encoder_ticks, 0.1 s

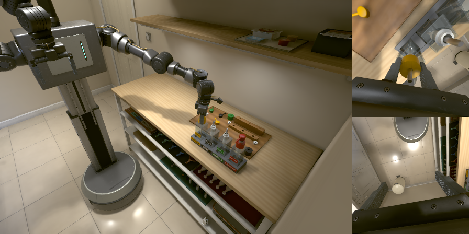R joints 153 13 -121 124 -42 43 -158, 373 -103 510, 0 0 -100, 0 100 0, 110. L joints 66 21 2 16 -47 -81 -122, 684 452 164, 0 0 -100, 53 -85 0, 41. Torso joints 929. Base. Camera 1208 -190 819, -61 51 -61, 66 75 -2
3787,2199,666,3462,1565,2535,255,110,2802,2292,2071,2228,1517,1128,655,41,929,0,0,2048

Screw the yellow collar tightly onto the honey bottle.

3787,2199,666,3463,1565,2534,255,110,2797,2292,2070,2239,1505,1126,622,33,929,0,0,2048
